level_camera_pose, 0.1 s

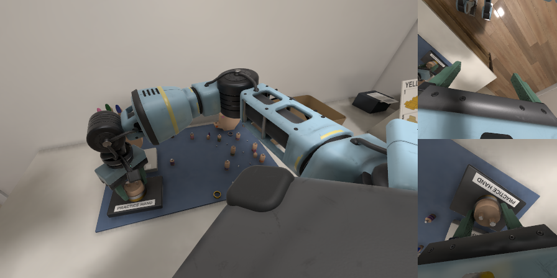R -220 431 290, 0 100 0, -56 0 -83, 57. L -262 120 -103, 0 100 0, -61 0 -79, 110. Base. Head -52 40. Camera 487, 0 64 76, 100 0 0
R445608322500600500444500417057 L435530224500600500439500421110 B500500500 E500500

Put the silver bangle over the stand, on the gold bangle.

R445608322500600500444500417075
